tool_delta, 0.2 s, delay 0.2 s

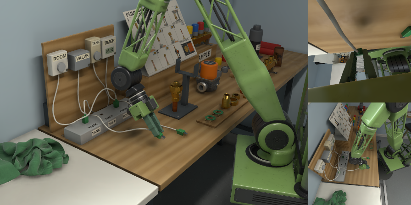R 40 696 1207, 52 77 -37, 49 9 87, 19. Base. Camera 756, 1 42 91, 100 -3 0

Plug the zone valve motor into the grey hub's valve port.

R538543420511551501481 B500500500
